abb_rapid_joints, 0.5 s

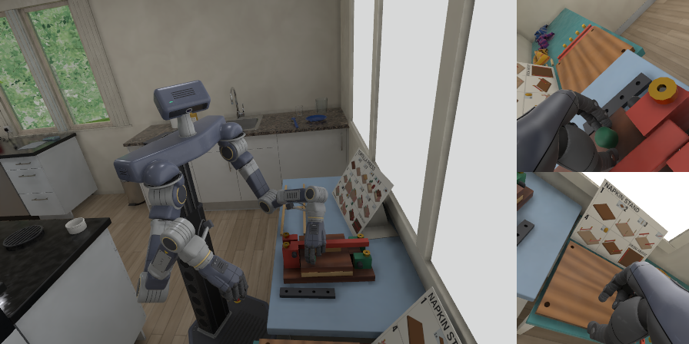R joints 73 45 -41 115 55 -105 -6, 413 -358 243, 0 0 -100, 99 17 0, 18, tips 15 24 125, 16 69 125, 7 44 74, -10 40 66, -22 39 59. L joints -2 35 -15 78 40 -91 -52, 505 8 95, 0 0 -100, -22 97 1, 29, tips 16 -24 124, 24 -68 126, 6 -69 125, -9 -40 62, -21 -39 56. Torso joints 659. Base. Camera 820 -789 887, -48 76 -43, 87 47 -13
T_ROB_R: MoveAbsJ [73.1,45.1,-41.0,115.2,54.6,-104.9,-6.5], vmax, fine, tool0;
T_ROB_R: g_MoveTo 17.8;
T_ROB_R: Set_thumb [15.0,23.6,124.8];
T_ROB_R: Set_index [15.6,69.1,125.4];
T_ROB_R: Set_middle [6.6,43.8,73.8];
T_ROB_R: Set_ring [-9.9,40.0,65.7];
T_ROB_R: Set_little [-21.6,39.1,59.0];
T_ROB_L: MoveAbsJ [-2.2,35.0,-15.3,78.2,40.1,-90.7,-52.4], vmax, fine, tool0;
T_ROB_L: g_MoveTo 29.0;
T_ROB_L: Set_thumb [16.1,-24.4,124.5];
T_ROB_L: Set_index [24.5,-67.9,126.1];
T_ROB_L: Set_middle [6.3,-69.0,125.5];
T_ROB_L: Set_ring [-9.5,-40.1,61.5];
T_ROB_L: Set_little [-21.2,-39.4,55.8];
Set_torso [659.0];
Set_base [0.0,0.0,0.0];

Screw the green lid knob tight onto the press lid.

T_ROB_R: MoveAbsJ [73.1,45.1,-41.1,115.1,54.5,-104.8,-6.5], vmax, fine, tool0;
T_ROB_R: g_MoveTo 17.7;
T_ROB_R: Set_thumb [15.2,22.8,124.8];
T_ROB_R: Set_index [15.5,69.0,125.4];
T_ROB_R: Set_middle [6.5,43.9,73.9];
T_ROB_R: Set_ring [-9.9,39.9,65.7];
T_ROB_R: Set_little [-21.4,39.1,59.0];
T_ROB_L: MoveAbsJ [-14.6,23.6,-15.6,95.0,-3.4,-81.7,15.5], vmax, fine, tool0;
T_ROB_L: g_MoveTo 18.1;
T_ROB_L: Set_thumb [15.0,-29.3,124.5];
T_ROB_L: Set_index [23.4,-61.9,125.1];
T_ROB_L: Set_middle [6.3,-63.0,125.5];
T_ROB_L: Set_ring [-9.5,-40.0,66.2];
T_ROB_L: Set_little [-21.3,-39.3,59.5];
Set_base [0.0,-0.2,0.0];
